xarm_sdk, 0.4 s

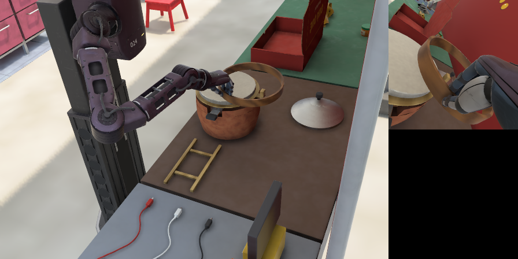R 421 -21 249, 17 30 -94, 45 82 34, 0, tips 12 32 105, 16 46 106, 4 45 105, -10 45 102, -24 44 92. Base. Camera 824 -1084 1015, -34 70 -63, 92 37 -9
arm.set_servo_cartesian([420.9, -20.5, 249.2, 160.0, 0.1, 151.0])
arm.set_gripper_position(4)
arm.move_thumb(12.5, 32.4, 104.9)
arm.move_index(15.9, 46.3, 106.3)
arm.move_middle(4.0, 44.6, 104.9)
arm.move_ring(-10.2, 45.3, 101.6)
arm.move_little(-23.7, 43.7, 91.9)
base.move(0.0, 0.0, 0.0)

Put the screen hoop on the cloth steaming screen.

arm.set_servo_cartesian([350.9, 30.0, 245.5, 161.0, 0.3, 165.6])
arm.set_gripper_position(0)
arm.move_thumb(13.4, 51.9, 97.1)
arm.move_index(17.0, 32.8, 101.1)
arm.move_middle(4.0, 40.6, 101.9)
arm.move_ring(-10.7, 44.2, 101.3)
arm.move_little(-23.1, 42.6, 91.5)
base.move(0.1, 0.0, 0.0)
